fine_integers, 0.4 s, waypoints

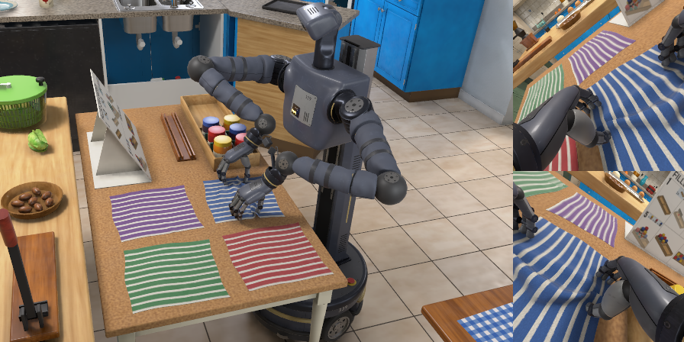R 401 15 16, 5 11 -99, 95 -32 1, 57, tips 15 11 124, 21 82 125, 4 83 125, -12 80 122, -28 82 109. L 461 190 16, -4 -12 -99, -94 33 -1, 54, tips 15 -14 125, 21 -81 125, 4 -84 125, -13 -80 122, -27 -81 109. Base. Camera 1258 1370 1035, -49 -70 -52, -84 54 5
40126,1458,1560,-25000,-17889,-1659,5658,1487,1135,12405,2089,8237,12510,409,8349,12488,-1248,8005,12191,-2776,8200,10927,46096,19018,1562,17572,-24836,1159,5437,1493,-1353,12453,2116,-8143,12522,376,-8436,12479,-1261,-7970,12200,-2730,-8129,10933,0,0,0

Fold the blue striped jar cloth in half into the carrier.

40114,1481,1360,-24981,-17834,-1585,5404,1506,1273,12451,2144,8173,12511,392,8175,12506,-1248,8073,12190,-2783,8255,10928,46038,19017,1348,17533,-24792,1064,4619,1548,-1781,12394,2116,-7861,12522,376,-8085,12479,-1260,-7578,12200,-2734,-7749,10930,-1,0,-4
